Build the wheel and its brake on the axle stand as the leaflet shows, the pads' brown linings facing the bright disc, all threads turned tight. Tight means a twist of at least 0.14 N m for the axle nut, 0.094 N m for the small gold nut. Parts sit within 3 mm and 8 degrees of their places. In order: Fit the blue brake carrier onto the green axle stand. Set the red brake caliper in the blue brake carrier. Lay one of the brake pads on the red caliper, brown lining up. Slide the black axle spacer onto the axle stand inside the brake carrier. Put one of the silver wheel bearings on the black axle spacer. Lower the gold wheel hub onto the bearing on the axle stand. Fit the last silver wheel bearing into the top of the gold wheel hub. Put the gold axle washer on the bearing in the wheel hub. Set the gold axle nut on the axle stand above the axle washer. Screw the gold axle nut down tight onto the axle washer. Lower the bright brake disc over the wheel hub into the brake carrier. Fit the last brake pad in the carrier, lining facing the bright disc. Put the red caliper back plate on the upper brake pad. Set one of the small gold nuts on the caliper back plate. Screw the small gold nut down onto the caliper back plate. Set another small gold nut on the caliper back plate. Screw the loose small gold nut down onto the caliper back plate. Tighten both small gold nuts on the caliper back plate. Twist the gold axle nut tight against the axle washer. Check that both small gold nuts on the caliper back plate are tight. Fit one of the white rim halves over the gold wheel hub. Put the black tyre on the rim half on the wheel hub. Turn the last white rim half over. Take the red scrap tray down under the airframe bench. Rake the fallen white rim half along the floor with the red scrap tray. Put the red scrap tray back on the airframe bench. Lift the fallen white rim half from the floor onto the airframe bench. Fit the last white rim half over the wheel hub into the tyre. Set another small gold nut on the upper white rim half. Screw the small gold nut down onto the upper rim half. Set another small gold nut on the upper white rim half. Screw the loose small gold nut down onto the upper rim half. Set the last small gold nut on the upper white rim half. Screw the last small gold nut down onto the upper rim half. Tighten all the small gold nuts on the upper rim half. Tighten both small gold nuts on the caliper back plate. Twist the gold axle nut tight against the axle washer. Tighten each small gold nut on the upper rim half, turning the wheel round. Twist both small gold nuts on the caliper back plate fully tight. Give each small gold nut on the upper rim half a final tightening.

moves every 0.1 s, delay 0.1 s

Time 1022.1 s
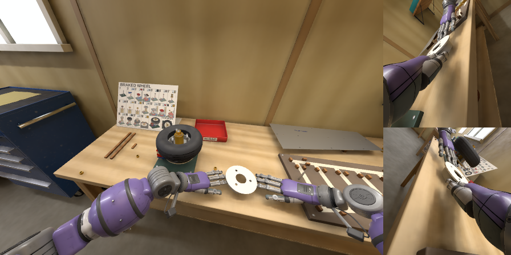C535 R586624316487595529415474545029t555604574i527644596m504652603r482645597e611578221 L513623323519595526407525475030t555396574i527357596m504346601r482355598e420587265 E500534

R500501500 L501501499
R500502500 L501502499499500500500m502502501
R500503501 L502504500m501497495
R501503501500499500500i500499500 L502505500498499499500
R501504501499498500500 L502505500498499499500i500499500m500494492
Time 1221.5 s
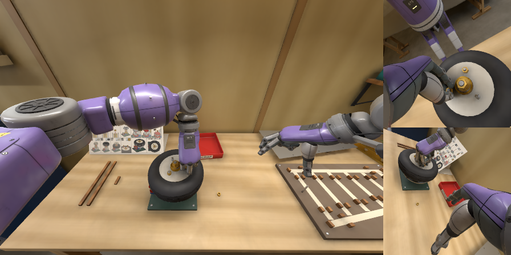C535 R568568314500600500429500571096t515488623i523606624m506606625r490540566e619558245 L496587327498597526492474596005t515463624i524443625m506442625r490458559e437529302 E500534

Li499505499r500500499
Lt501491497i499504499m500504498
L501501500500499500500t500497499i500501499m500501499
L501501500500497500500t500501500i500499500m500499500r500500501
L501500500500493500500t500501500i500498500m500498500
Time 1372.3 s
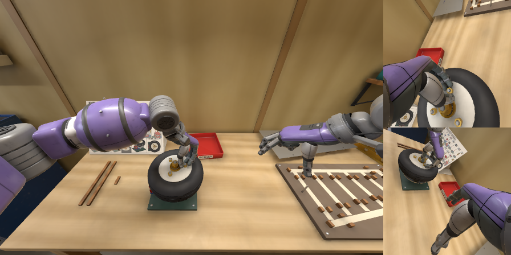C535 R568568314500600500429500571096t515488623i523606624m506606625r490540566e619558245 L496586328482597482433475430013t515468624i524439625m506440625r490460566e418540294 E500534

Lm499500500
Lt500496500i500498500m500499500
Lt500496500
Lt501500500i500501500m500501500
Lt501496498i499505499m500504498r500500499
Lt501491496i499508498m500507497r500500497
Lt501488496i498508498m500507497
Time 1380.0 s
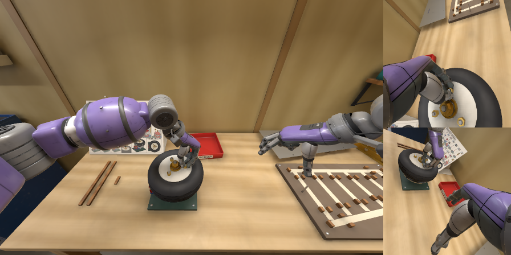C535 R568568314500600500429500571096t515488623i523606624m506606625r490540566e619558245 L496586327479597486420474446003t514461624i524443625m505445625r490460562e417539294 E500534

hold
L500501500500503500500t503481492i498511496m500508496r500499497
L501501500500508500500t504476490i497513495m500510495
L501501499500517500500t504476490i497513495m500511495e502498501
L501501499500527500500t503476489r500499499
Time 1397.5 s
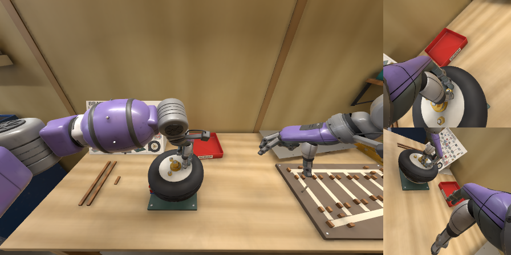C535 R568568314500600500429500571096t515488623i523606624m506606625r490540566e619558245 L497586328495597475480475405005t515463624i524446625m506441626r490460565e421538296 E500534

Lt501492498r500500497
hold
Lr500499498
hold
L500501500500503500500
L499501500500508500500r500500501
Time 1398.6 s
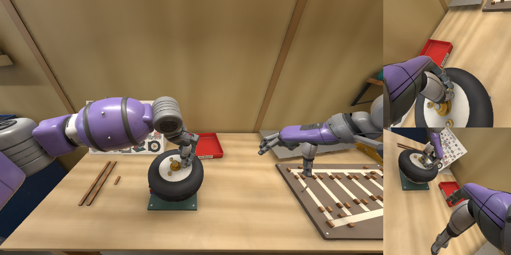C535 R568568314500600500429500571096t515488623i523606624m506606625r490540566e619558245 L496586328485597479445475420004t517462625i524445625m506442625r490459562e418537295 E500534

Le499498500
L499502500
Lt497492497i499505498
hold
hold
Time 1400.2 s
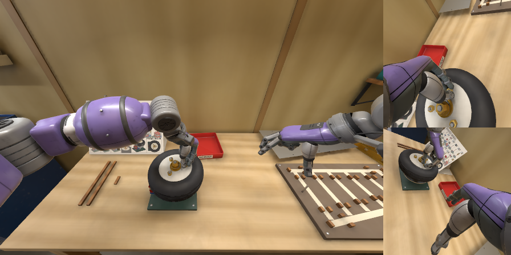C535 R568568314500600500429500571096t515488623i523606624m506606625r490540566e619558245 L496586328485597480440475424005t517463625i524445625m506441625r490459561e418537295 E500534

Lt500502500i500498500m500497500
Lt499506500i500494500m500494500r500500501
Lt499507499i500491500r500500503
Lt499505499i500491500r500501504
Lt499501500i500492501m500497501
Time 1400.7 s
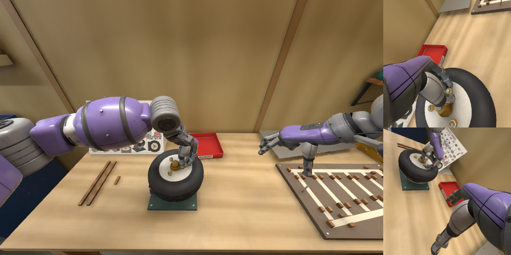C535 R568568314500600500429500571096t515488623i523606624m506606625r490540566e619558245 L496586328484597480440475424018t516470624i524439624m506436625r490459563e418537295 E500534

Li500494501m500497501r500500502
Li500495501
Li500495501
hold
Lm500498501
L500501501500498501500i501496502
L500500502500488501500i501497502
L499499502499476500500
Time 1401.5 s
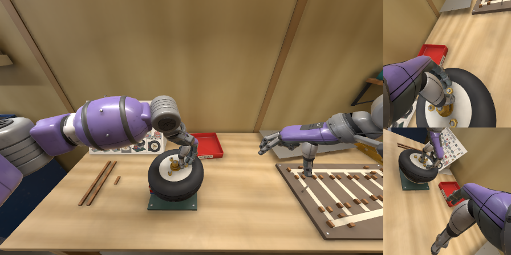C535 R568568314500600500429500571096t515488623i523606624m506606625r490540566e619558245 L496586328485597480443475422021t515470625i523435625m506434626r490460566e418537295 E500534

L499500502500471500500i501497501
L499503501500471500500m500502500e507498503
L500503500500481500500m500503500
Li501498501
hold
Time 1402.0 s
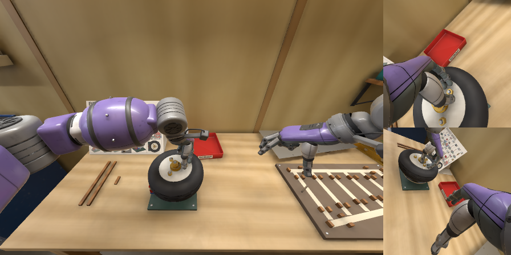C535 R568568314500600500429500571096t515488623i523606624m506606625r490540566e619558245 L497586328495597475479475406020t515470625i524436626m506435626r490460566e420536296 E500534

hold
Lt500497500i500503500m500504499
Lt500494500i499507500m500506500
Lm500506500
Lt500495500i500507500m500506500
Lt500499500i500506500m500506500
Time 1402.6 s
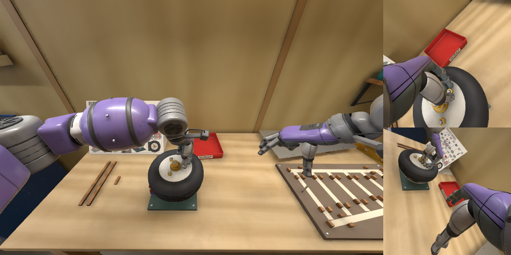C535 R568568314500600500429500571096t515488623i523606624m506606625r490540566e619558245 L496586328495597475479475406009t515466625i524443626m506441626r490460566e421536296 E500534

Li500501499m500506499
Lt500494498i499503498m500502498
Lt501488497i499504498m500502498r500500498
L500501500t501488497i499505499m500503498r500500497
Lt501489497m499505498r500500497
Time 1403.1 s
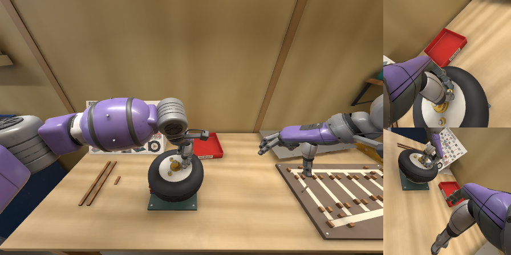C535 R568568314500600500429500571096t515488623i523606624m506606625r490540566e619558245 L496587328494597475479474406005t515465625i524445625m506444626r490460565e421536296 E500534

Li498506498m499506497r500500497
Lr500500497
Lm500505498
L500501500500501500500m500504498r500499498
L500501500500506500500
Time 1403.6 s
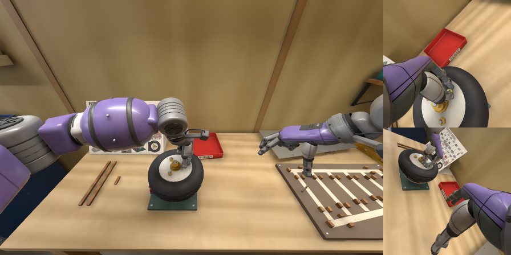C535 R568568314500600500429500571096t515488623i523606624m506606625r490540566e619558245 L496586328494597475479474406004t515464625i524446626m506445625r490460560e421536296 E500534

L500501500500512500500r500499500
L500501500500522500500r500500501
L501501500500532500500
L501501500500538500500t500492497i499505498r500500501
L501501500500539500500t499491497i499506498
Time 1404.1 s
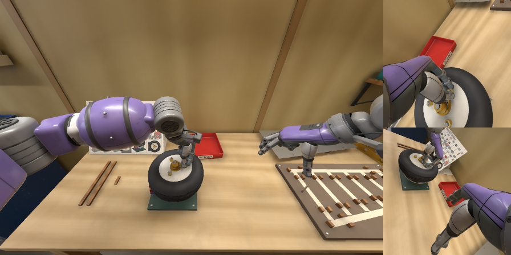C535 R568568314500600500429500571096t515488623i523606624m506606625r490540566e619558245 L496586328487597477453474416003t517464625i524445626m506446625r490459560e419537295 E500534

L500501500500526500500t498490497
Lt498489496i498508497
L499502500500502499500t497488496
hold
hold
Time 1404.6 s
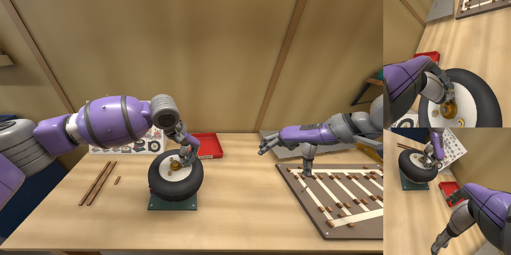C535 R568568314500600500429500571096t515488623i523606624m506606625r490540566e619558245 L496586328480597484426474438002t518463624i524445626m506447624r490458561e418538295 E500534

L500502500t498491497i499506498
Lt499497499i500502499m500501500
Lt500501500i500499500m500499500
Lt500501500i499499500m500498500
Lt500502500i499498500m500497500
Lt499502500i500497500m500497500
Lt499506500i500492500m500493501r500500501
Lt498507500i500490500m500492501r500501503
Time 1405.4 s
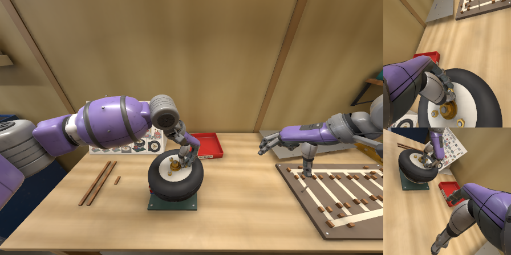C535 R568568314500600500429500571096t515488623i523606624m506606625r490540566e619558245 L496586328480597484425474439007t518466625i524443626m506445624r490458561e418538295 E500534

Lt498505500i500490500r500501504
Lt498500500i500491500m501497501
Lr500500502
Li501494501
Lr500500501
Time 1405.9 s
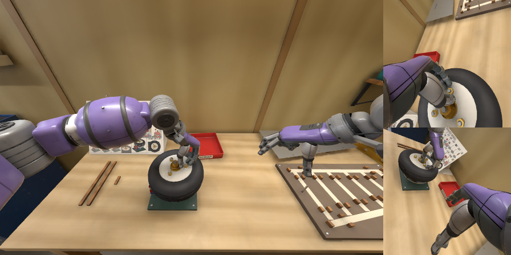C535 R568568314500600500429500571096t515488623i523606624m506606625r490540566e619558245 L496587328480597484425474439020t515471625i523435624m506437625r490459565e418538295 E500534

Li501496502m500499500
hold
L500500500i501497502
L500494500e500492501
L500486500
L497476502i500501500
L492474504500499500500i500503499
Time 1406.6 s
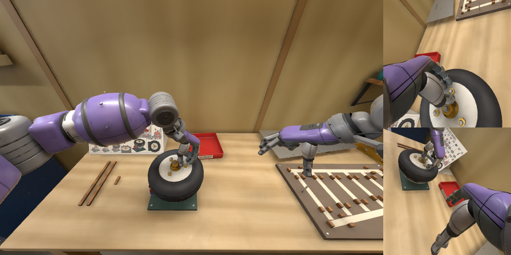C535 R568568314500600500429500571096t515488623i523606624m506606625r490540566e619558245 L496584328480597484425474439021t515470625i524432626m506436625r490459566e418535295 E500534

L484485507500498501500i500504499
L478500511500498500500
L475509512500497500500
L476511512500497500500
L482513508
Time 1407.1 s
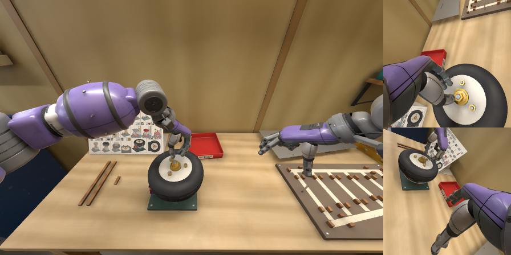C535 R568568314500600500429500571096t515488623i523606624m506606625r490540566e619558245 L488579332481597483428474436019t515470625i524436625m506436625r490459566e413533292 E500534

L489514505500499500500
L495510502
hold
hold
hold
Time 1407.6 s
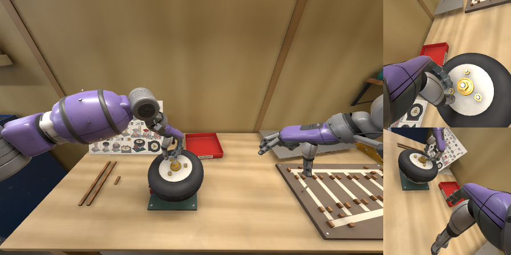C535 R568568314500600500429500571096t515488623i523606624m506606625r490540566e619558245 L482584335481597483429474435019t515470625i524436625m506436625r490459566e410536290 E500534

L500506500
L500511500
L500509500
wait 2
Lt500495500i500504501m500505500
hold
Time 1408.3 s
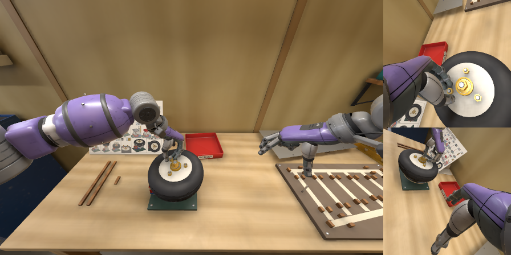C535 R568568314500600500429500571096t515488623i523606624m506606625r490540566e619558245 L482586335481597483429475435019t515470625i524437625m506436625r490459566e410537290 E500534

Lt500495500i500505500m500505500
Lt500495500i500506500m500505500
Lt500495500i500506500m500505500
Lt500498499i499501499m500501499
Lt500493497i499502498m500502498r500500499
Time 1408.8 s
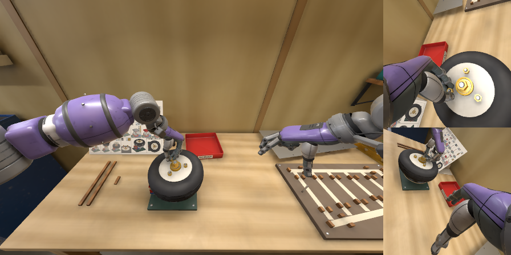C535 R568568314500600500429500571096t515488623i523606624m506606625r490540566e619558245 L482586335481597483429475435006t515465625i524444626m507443626r490459566e410537290 E500534

Lt501487495i498505497m499504497r500500497
Lt501485495i498507497m499507497
Lt501489496i499506498m499506497r500500497
Lt501492497r500500497
hold
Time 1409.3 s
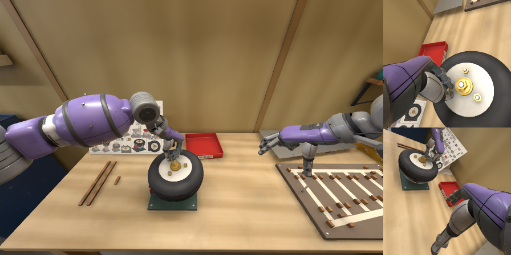C535 R568568314500600500429500571096t515488623i523606624m506606625r490540566e619558245 L482586335481597483429474435004t515462624i524444625m506442625r490459563e410537290 E500534

Lr500500497
hold
hold
L500501501500502500500t500491497m500505498r500499499
L501501501500505500500
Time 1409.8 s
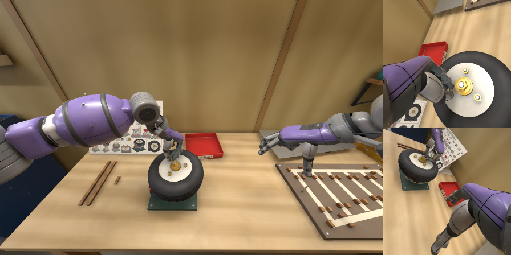C535 R568568314500600500429500571096t515488623i523606624m506606625r490540566e619558245 L482586335481597483429474435004t516462624i524445625m506443625r490459559e410537290 E500534

L502501501500508500500
L503501501500511500500
L505501502500515500500r500499499e506498504
L507501502500519500500
L509501502500524500500t499493498i499503499m501501500
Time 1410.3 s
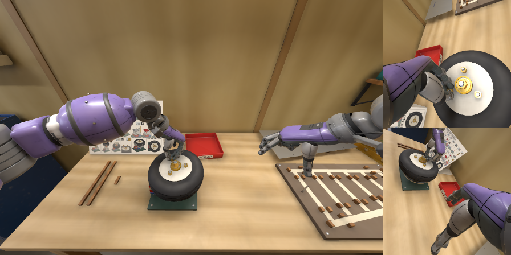C535 R568568314500600500429500571096t515488623i523606624m506606625r490540566e619558245 L483586336478597486419474447004t516463624i524445625m506445624r490458558e411537291 E500534

L510501502500526500500
L511501501500529499500
L511501500500531499500i500501500m500499500r500501502
L511502498500533500500m500501500
L511502496500535500500r500501502
